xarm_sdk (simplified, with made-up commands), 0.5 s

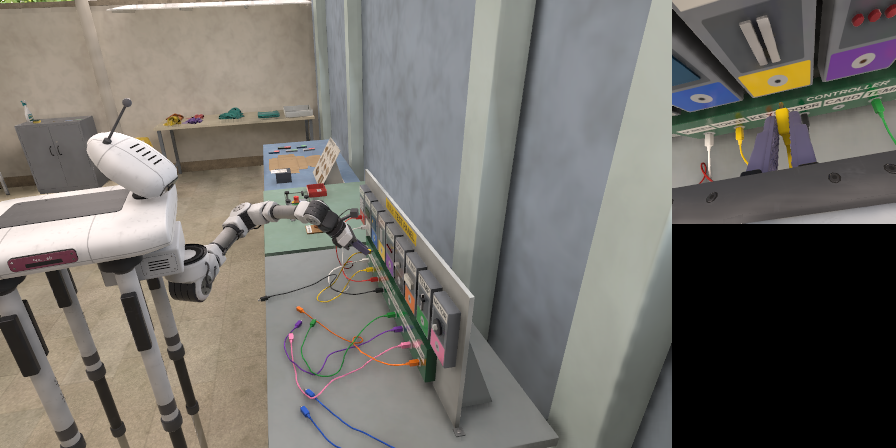R 811 -13 214, 70 -9 -71, -14 -99 0, 13. Base. Camera 375 -1157 879, 26 87 -42, 95 -30 -4
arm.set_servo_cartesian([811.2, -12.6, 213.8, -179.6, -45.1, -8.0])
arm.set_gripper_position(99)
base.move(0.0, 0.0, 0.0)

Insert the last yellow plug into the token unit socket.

arm.set_servo_cartesian([833.0, -14.3, 213.1, -180.1, -45.5, -8.2])
arm.set_gripper_position(0)
